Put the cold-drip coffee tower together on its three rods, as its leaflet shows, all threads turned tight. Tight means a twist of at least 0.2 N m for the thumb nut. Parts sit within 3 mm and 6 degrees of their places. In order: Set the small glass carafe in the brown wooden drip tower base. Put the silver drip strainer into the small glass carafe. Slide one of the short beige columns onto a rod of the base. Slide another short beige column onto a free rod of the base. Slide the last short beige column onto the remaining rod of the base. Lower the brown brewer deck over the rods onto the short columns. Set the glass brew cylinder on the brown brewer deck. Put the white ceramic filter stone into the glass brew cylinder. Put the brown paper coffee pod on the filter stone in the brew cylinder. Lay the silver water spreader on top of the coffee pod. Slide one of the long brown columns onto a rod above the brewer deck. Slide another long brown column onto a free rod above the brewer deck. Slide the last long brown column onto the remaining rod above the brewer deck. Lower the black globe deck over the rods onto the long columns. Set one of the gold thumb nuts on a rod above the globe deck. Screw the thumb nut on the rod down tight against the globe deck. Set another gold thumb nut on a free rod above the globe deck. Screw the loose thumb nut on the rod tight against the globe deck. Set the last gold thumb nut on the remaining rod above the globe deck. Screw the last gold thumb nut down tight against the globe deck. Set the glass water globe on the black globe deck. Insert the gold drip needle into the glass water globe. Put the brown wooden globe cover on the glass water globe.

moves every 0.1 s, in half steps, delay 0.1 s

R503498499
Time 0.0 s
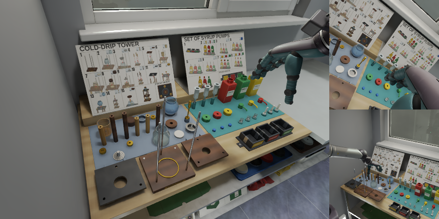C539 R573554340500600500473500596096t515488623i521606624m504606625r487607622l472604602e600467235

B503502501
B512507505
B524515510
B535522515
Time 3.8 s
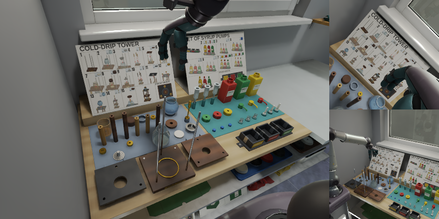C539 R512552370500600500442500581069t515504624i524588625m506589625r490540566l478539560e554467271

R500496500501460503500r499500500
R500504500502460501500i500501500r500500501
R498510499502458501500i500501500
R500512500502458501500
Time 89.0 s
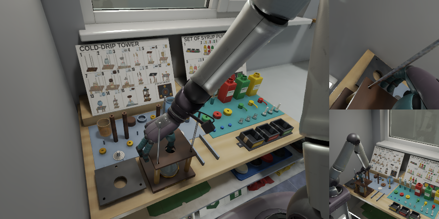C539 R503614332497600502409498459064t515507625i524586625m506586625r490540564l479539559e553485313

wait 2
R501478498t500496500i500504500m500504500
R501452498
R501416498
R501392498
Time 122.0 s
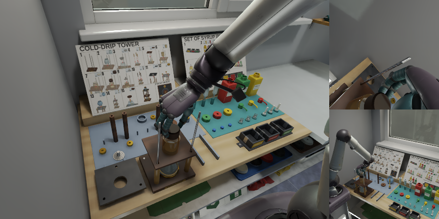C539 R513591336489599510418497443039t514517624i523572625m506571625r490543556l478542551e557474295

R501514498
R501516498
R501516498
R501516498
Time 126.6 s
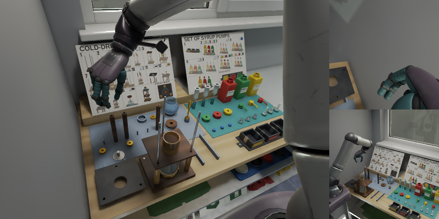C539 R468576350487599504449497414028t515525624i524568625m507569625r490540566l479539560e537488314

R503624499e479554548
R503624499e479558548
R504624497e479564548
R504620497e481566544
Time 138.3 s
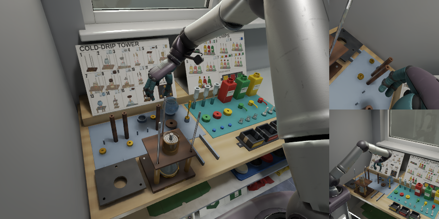C539 R503598388497600498410497457042t515519624i524576626m506576625r490540566l478539560e550503331

R501514498
hold
hold
hold
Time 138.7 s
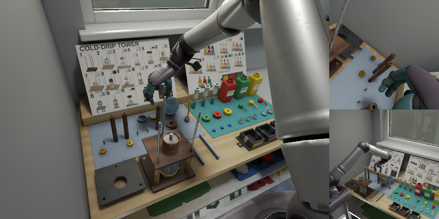C539 R503602388497600499409497458042t515519624i524576626m506576625r490540566l478539560e550505332

hold
hold
hold
R501496498
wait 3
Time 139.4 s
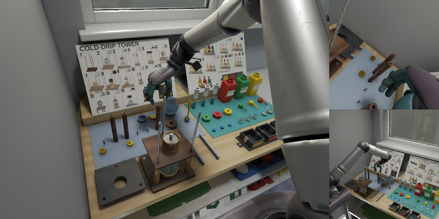C539 R503601388497600499409497458042t515519624i524576626m506576625r490540566l478539560e550505332

R501514498t500506500i500494500m500495500
R501530498
R501544498i500494500m500495500e490524515
R501550498t500504500i500493500m500495500
R501550498t500504500i500493500m500495500
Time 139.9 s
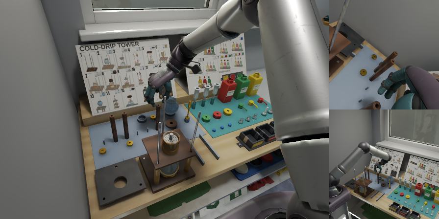C539 R503606388497600499409497458031t515524624i524570626m506571625r490540566l478539560e550507333

R501548498t500504500i500493500m500495500
R502538496t500504500i500493500m500495500
R501526498t500504500i500493500m500495500
R501514498t500504500i500493500m500495500
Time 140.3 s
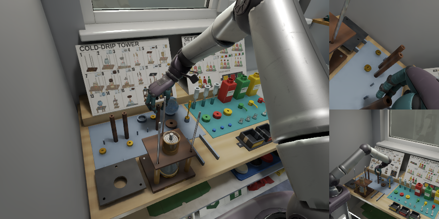C539 R503614388497600499409497458019t515528624i524561626m506564626r490540566l478539560e549511336

Rt500504500i500493499m500495500
Rt500505500i499494499m500495500
Rt500503499i499497499m500498499
Rt501509497i499496499m500496498r500500498l501501498
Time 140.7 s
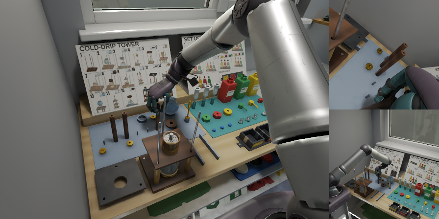C539 R503616388497600499409497458010t515532625i524553626m506559626r490540566l478539560e549512337

Rt502516494i498494497m500493496r500500497
Rt502517494i498493497m500492496r500500497l501500497
Rt501515495r500500498
Rm499491496l501499498
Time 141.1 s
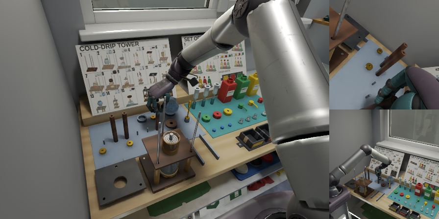C539 R503616388497600499409497458006t516535624i523551625m506560625r490540564l479539557e549512337

Ri499495498m499492496l501499498
hold
hold
Rt500513495i499496498
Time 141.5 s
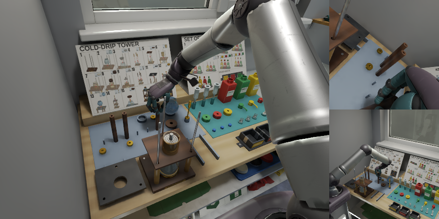C539 R503616388497600499409497458005t516535623i524551625m506560625r490540562l480538555e549512337

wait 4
R501478498
R501456498
R502424496
R501404494
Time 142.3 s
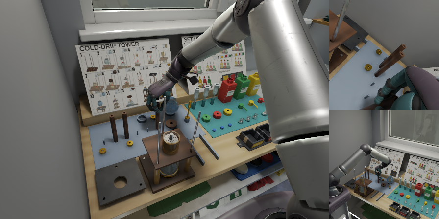C539 R503613388497600499409497458005t515535623i524551624m506560625r490540562l480538555e549511336

R502388487
R503382479502500501500
R507382468e504430442
R507384459502500501500
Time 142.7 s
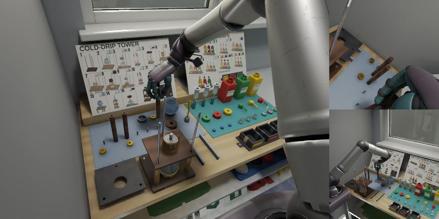C539 R503595386497600499409497458005t515535623i524551624m506560625r490540562l480538555e551500329

R508386451
R506388445502500501500
R509390440
R509392435502500501500
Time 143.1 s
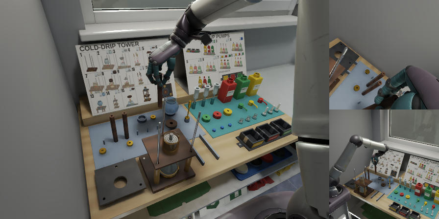C539 R504577380496600501409497458005t515535623i524551624m506560625r490540562l480538555e552487316

R510394434
R509396431502500501500
R510398429
R511400427
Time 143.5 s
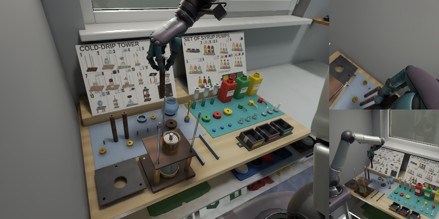C539 R505556367496600502409497458005t515535623i524551624m506560625r490540562l480538555e554477301

R512410426502500501500
R510426429
R508464442
R506504461i500498499l500500499
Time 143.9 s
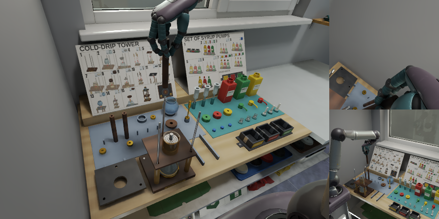C539 R507541356496600504409497458004t516536623i523550624m506560625r490540562l480538555e556470285

R505528480i500499500
R503530493i499500500
R503520499t499511496
Ri500501500m500492497
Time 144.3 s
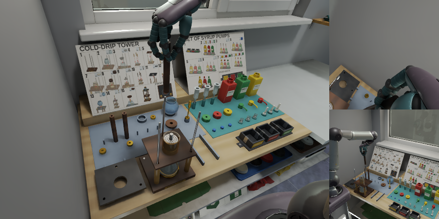C539 R508542350495600504409497458003t516536623i523549624m506561626r490540562l479538554e556469281

hold
hold
R498504495
R495508493
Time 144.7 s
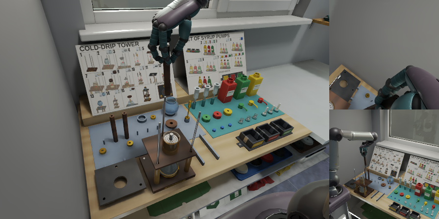C539 R508543350495600503409497458004t516537622i523550624m506562626r490540562l479538554e556469281

R495508493m500493497
R498504495
R502506496
R502510496m500492497
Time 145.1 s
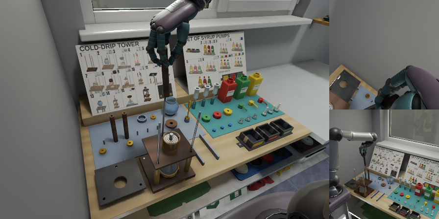C539 R507545349496600504409497458004t516538622i523550624m506562626r490540562l479538554e556469281

R502514496
R503514499
R503514499
hold
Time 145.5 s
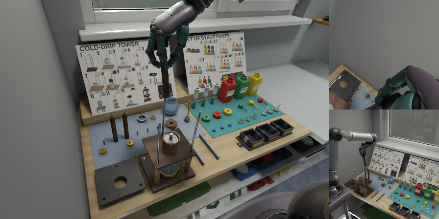C539 R506546349495600504409497458003t516539622i523550624m506563626r490540562l479538554e556469281

hold
hold
R503496499
R503488499
R503484499
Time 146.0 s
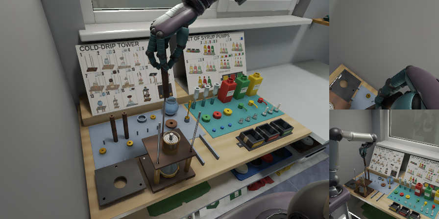C539 R506547349495600504409497458003t516539622i523550624m506563627r490540562l479538554e556470282

R503482499
hold
hold
hold
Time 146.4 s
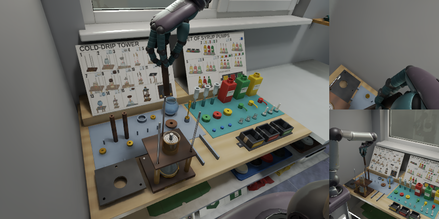C539 R507544349495600504409497458003t516539622i523550624m506563627r490540562l479538554e556469281

R501498498
hold
R502500496501500503500
R507504499500500509500
R512508499499500515500
R515512501499500520500
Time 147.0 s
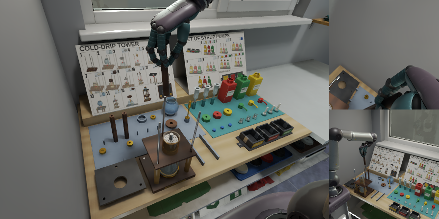C539 R507545349493600504409495458003t516539622i523550624m506563627r490540562l479538554e556469281

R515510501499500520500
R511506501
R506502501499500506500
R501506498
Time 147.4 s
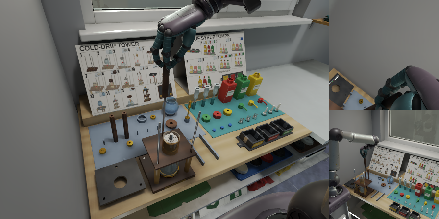C539 R508546349483598503410486458003t516539622i523550624m506563627r490540562l479538554e557470282

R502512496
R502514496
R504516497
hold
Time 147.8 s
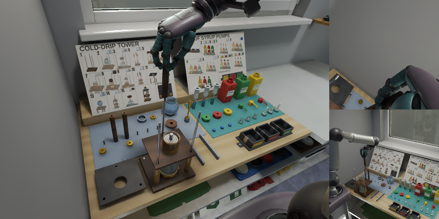C539 R508548349482598503410485458003t516539622i523550624m506563627r490540562l479538554e557470282

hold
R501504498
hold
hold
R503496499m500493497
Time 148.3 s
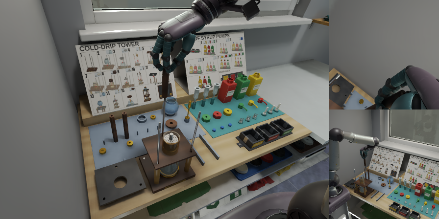C539 R508549349482598503410485458003t516539622i523550624m506564627r490540562l479538554e557470283

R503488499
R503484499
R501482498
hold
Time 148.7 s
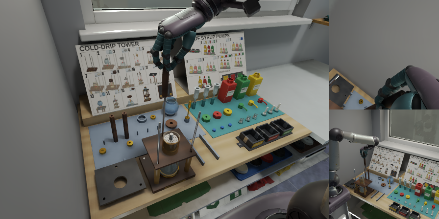C539 R508547349482598503410485458003t516539622i523550624m506564627r490540562l479538554e557470282

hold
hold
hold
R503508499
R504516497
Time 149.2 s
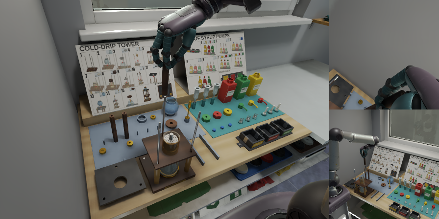C539 R508546349482598503410485458003t516539622i523551624m506564627r490540562l479538554e557470282

R504520497
R504518497
R501514498
R501512498
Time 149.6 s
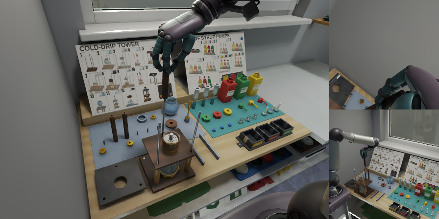C539 R508550349482598503410485458003t516539622i523551624m506564627r490540562l479538554e557470283

R501508498
hold
hold
hold
R503512499
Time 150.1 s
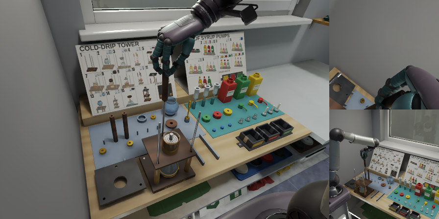C539 R508551349482598503410485458003t516539622i523551624m506564627r490540562l479538554e557470284

R503528499498500499500
R503550499495500497500
R500566500493498497500
R499582502489498495500
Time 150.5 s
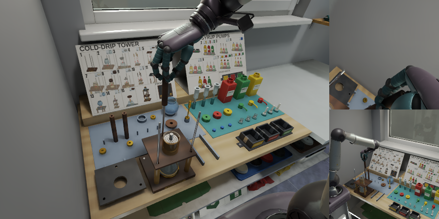C539 R508557349483599501410485458003t516540622i523551624m506564627r490540562l479538554e557471286

R499590502489498495500
R500596500489498495500
R498596499491498496500e488532565
R498588499
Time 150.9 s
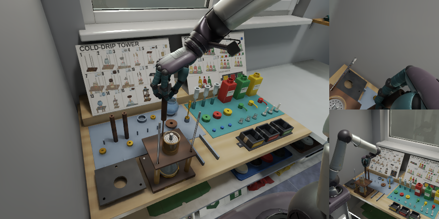C539 R509573349486599494410485458003t517539622i523550624m506564626r490540562l479538554e557475297

R498578499496500498500
R498564499
R499552497
R499538497
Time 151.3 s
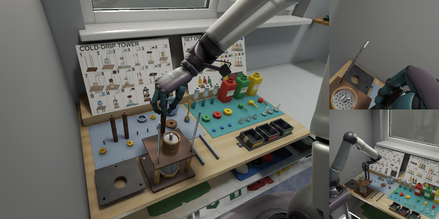C539 R509585349488599491410485458003t517539622i523550624m506563626r490540562l479538554e556480306

R499526497
hold
hold
hold
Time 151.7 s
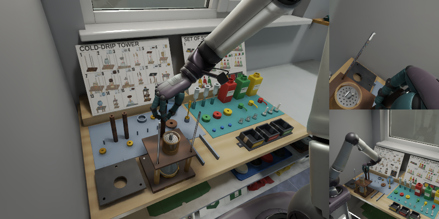C539 R509591349487599491410485458003t517539622i523550624m506563626r490540562l479538554e556482309

Rt499504499m500496499
R498500499t499500500m500499500
Rt500498500i500502500m500502500
Rt500496500i500505500m500504500
Rt499492501i502513501m500506499r500500501l500500501
Rt498489502i502516501m500502499r500500502l500500503
Rt499493502i500511501
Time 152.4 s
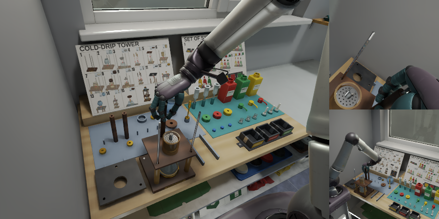C539 R508591349487599491410485458013t517534622i524556624m506568626r490540563l479538554e556482309

R501496498t499493501i499508501m500502500r500500502
R501480498t500491501i499509501m500507500r500500502l500500501
R501458498l500500501
R501428498500504500500t500495500
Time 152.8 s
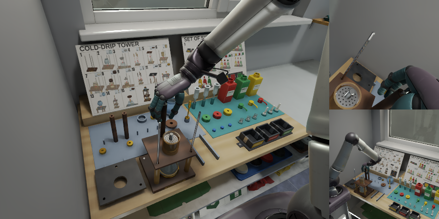C539 R508590349487599491410485458033t515523624i524571626m506571626r490540565l479538557e556482309

R501404498500508500500l500501501
R501388498496518498500
R497384501495528496500l500501501
R478400514494536495500
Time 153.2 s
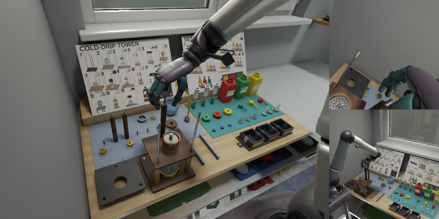C539 R508578349487599492409485461042t515519624i524575626m506575626r490540566l478538558e556476299

R455426529494538495500
R429472546493540497500
R416510555493540497500
R409540558493540497500
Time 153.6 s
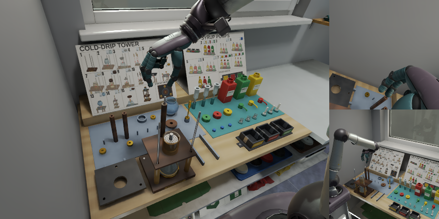C539 R501561354489599491402487485042t515519624i524575626m506575626r490540566l478539559e555473292

R409552558494540495500
R413562556495540496500
R417572551495540496500
R427584545495540496500e449538551
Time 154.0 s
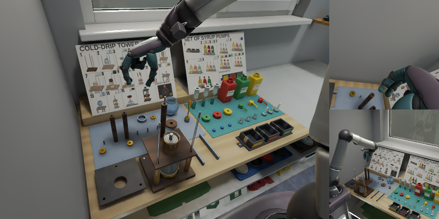C539 R485569365489599488401490510042t515519624i524575626m506575626r490540566l478539559e549477301

R439594539495538496500e447542550
R455600529495536496500
R470598521495534496500
R483588512497530496500
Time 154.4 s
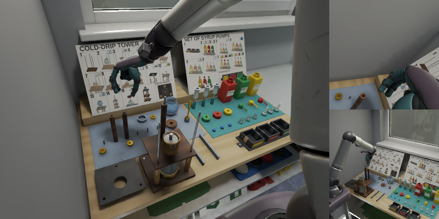C539 R473585372489599487406494533042t515519624i524575626m506575626r490540566l478539559e540484310

R494574504499524497500
R500556500499518497500
R503538499498512499500
R503520499500508500500
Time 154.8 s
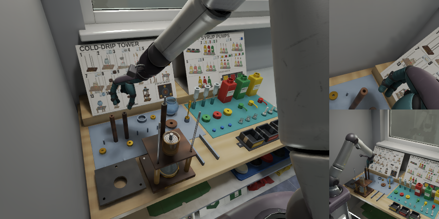C539 R471599374489598487412497547042t515519624i524575626m506575626r490540566l478539559e537489315

hold
hold
hold
R503514499t500505500i500493500m500495500
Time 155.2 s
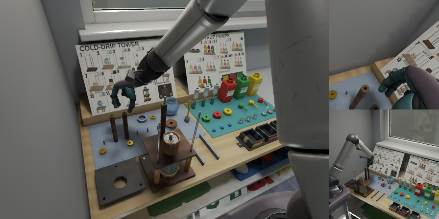C539 R471602374489598487414497551042t515519624i524575626m506575626r490540566l478539559e537490316

R503528499
R503544499t500505500i500493500m500495500
R503550499t500504500i500493500m500494500
R503550499t500504500i500493500m500495500
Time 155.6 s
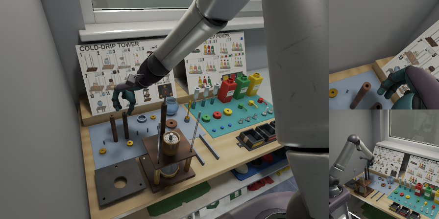C539 R471606374489598487414497551031t515523624i524568626m506570626r490540566l478539559e537493319

R503548499t500504500i500493499m500494500
R504538500t500504500i500493499m500494500e498526523
R503526499t499504500i500494500m500494500e495518515
R503514499500500500500t499505500i500495500m500494500e496510509
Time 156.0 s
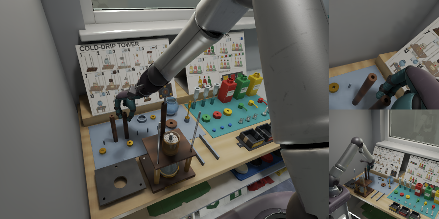C539 R471614374489598487414497551018t516528624i524559625m506563626r490540566l478539559e538498324

Rt500505500i500495500m500494500
Rt500501500i500494500m500497500
Rt501507498i499497499m500497498r500500499
Rt501514495i498495497m499495496r500500497l501501498
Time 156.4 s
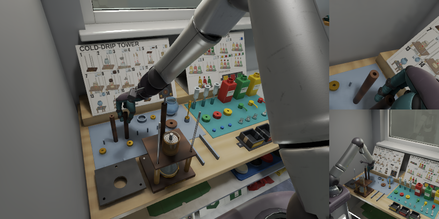C539 R471616374489598487414497551011t515530625i524555626m506558626r490540566l478539559e538499325

Rt502519493i498494496m499492495
Rt501517495r500500497l501501497
Rm500490496l501499498
Rm500492497r500500498
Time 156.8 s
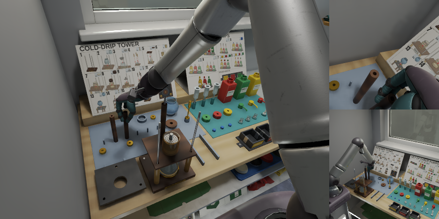C539 R471616374489598487414497551006t516534624i524552624m506559625r490540563l479540557e538499325

Rl501498499
Rt500514495i498495498l501499499
hold
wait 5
R503478499
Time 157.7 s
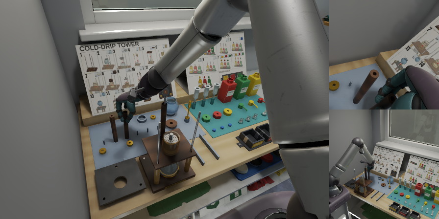C539 R471616374489598487414497551007t515534624i523553625m506559626r491540561l480538555e538499325

R504454497
R503422495
R505402489
R515388478
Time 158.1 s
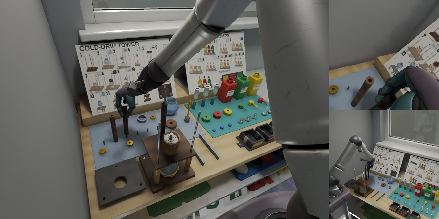C539 R471608374489598487414497551006t515534624i523553625m506559626r491540561l480538555e537495322

R524384465500498500500
R532386453500486500500
R538392445500474500500
R540396440500464500500
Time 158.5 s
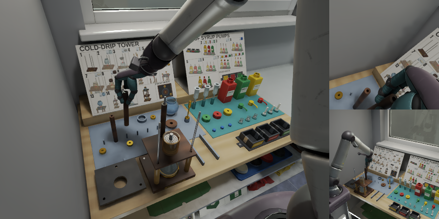C539 R475588367489599487412497547006t515535624i523553625m506559626r491540561l480538555e540483308

R542398436501462498500
R542398431503460499500
R545400431503460499500
R546402429502460501500
